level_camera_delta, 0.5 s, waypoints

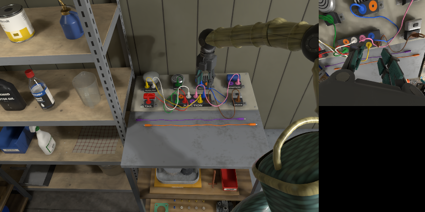R 151 857 943, -4 100 -7, 84 -1 -55, 46. Base. Camera 1845, -6 73 68, 100 9 0

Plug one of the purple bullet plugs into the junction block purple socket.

R394506471468554537500 B500500500
